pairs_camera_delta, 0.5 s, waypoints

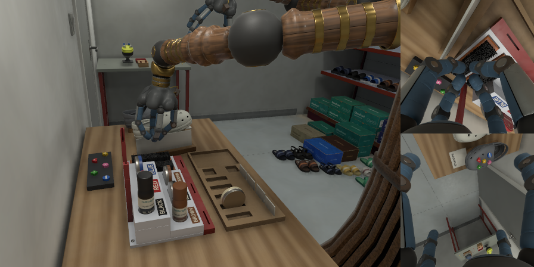R 30 -397 1191, -40 76 51, -67 -62 41, 195, tips 0 -110 179, 109 0 179, 0 109 179, -109 0 179. L -162 8 1011, -18 92 34, 94 6 33, 16, tips 0 19 177, 18 0 176, 0 -17 176, -18 0 176. Camera 531, 3 -91 -40

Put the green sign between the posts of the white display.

R: position x=+0 y=+0 z=+0 thumb thumb_x=+0 thumb_y=+0 thumb_z=+0 index index_x=+0 index_y=+0 index_z=+0 middle middle_x=+0 middle_y=+0 middle_z=+0 | L: position x=+20 y=-25 z=+37 rotation rx=+4.9 ry=-30.5 rz=-9.8 grip=+5 thumb thumb_x=+0 thumb_y=+2 thumb_z=+2 index index_x=+3 index_y=+0 index_z=+3 middle middle_x=+0 middle_y=-3 middle_z=+3 ring ring_x=-3 ring_y=+0 ring_z=+3
